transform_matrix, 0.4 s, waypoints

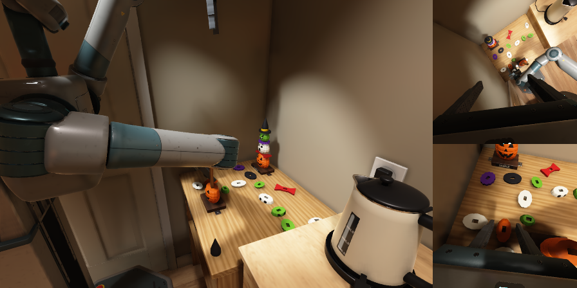R 555 151 46, 56 -4 -83, -7 -100 0, 61. L 612 181 713, 6 -3 -100, -48 -88 0, 128. Base. Camera 253 -659 577, 36 85 -38, 92 -40 -3
right matrix: 0.825 -0.071 0.561 0.555 -0.059 -0.997 -0.040 0.151 0.562 0.000 -0.827 0.046; gripper: 0.061
left matrix: 0.876 -0.479 0.062 0.612 -0.477 -0.878 -0.035 0.181 0.071 0.001 -0.997 0.713; gripper: 0.128
base: 0.000 0.000 0.000

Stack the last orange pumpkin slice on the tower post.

right matrix: 0.825 -0.071 0.561 0.555 -0.059 -0.997 -0.040 0.151 0.562 0.000 -0.827 0.024
left matrix: 0.876 -0.479 0.061 0.612 -0.477 -0.878 -0.033 0.182 0.069 0.000 -0.998 0.713
